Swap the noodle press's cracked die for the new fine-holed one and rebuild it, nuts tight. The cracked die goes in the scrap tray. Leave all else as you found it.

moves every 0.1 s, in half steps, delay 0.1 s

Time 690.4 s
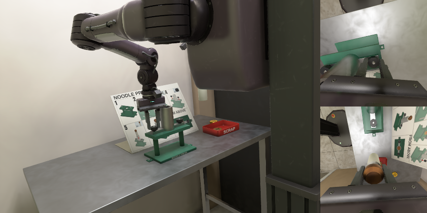C511 R548528534500600499442500581045e619444516 L489570495500600500404500474030e453473437

L499500496499608502500e512472509
L499500496499608502500
L499500496499610502500e514472510
L499500496499610502500
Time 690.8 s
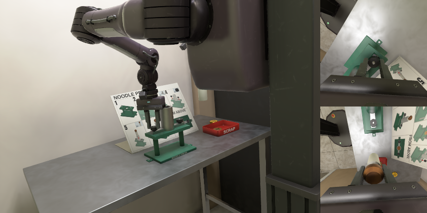C511 R548528534500600499442500581045e619444516 L489570495500600500415500553030e455467438

L499500496499608502500e518470511
L499500496500608500500
L499500496500608500500e520470510
L499500496499608502500
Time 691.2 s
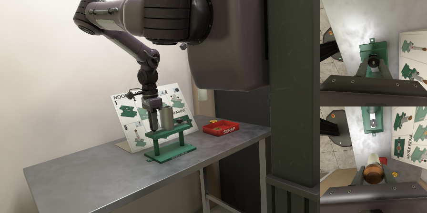C511 R548528534500600499442500581045e619444516 L489570495500600500493500600030e459460439

L499500496499610502500e512488508
L499500496500610500500e501502502
L499500496500608500500e505502505
L499500496500608500500e505502505
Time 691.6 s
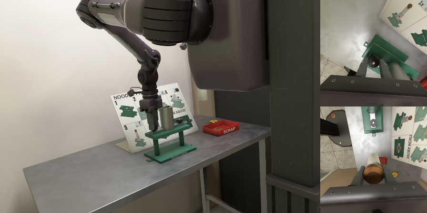C511 R548528534500600499442500581045e619444516 L489570495500600500562500578030e460457440

L499500496499608502500e499506502
L499500496499608502500
L499500496499608502500e505502505
L499500496499608502500e501510504
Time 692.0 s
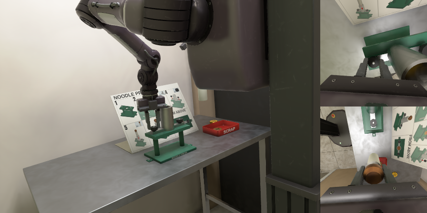C511 R548528534500600499442500581045e619444516 L489570495500600501600500507030e460457440

L499500496499608502500e505504505
L499500496499610502500e505502505
L499500496499610502500e503506505
L499500496499606502500e505502505
